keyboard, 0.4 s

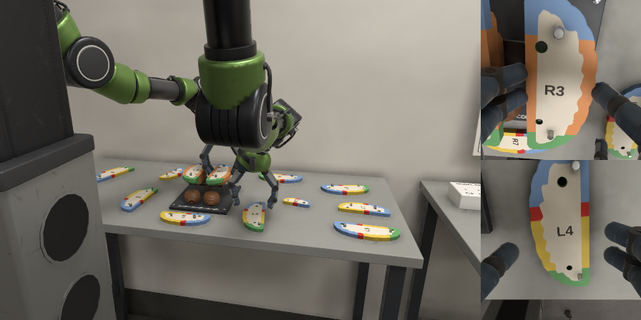R 35 402 855, 1 100 0, 100 -1 -10, 72, tips 0 -45 146, 12 44 147, -12 45 147. L -56 361 985, -1 100 0, 98 1 -20, 53, tips 0 35 145, 12 -35 146, -12 -35 147. Base. Camera 452, 0 32 95, 100 0 0

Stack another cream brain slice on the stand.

L> r1 z11 thumb 0 18 3 index 0 -16 2 middle 0 -17 2
